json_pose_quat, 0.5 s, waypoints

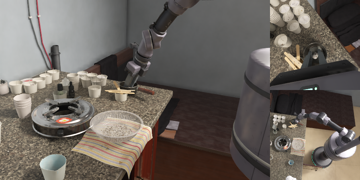R 699 178 31, 39 19 -90, 44 -90 0, 23. Camera -294 608 470, 83 -39 -39, -41 -91 4
{"arm": {"position": [0.699, 0.178, 0.031], "rotation": [0.051, -0.949, -0.222, -0.217], "gripper": 0.023}}

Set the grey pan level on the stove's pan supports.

{"arm": {"position": [0.699, 0.179, 0.030], "rotation": [0.053, -0.948, -0.225, -0.220], "gripper": 0.038}}
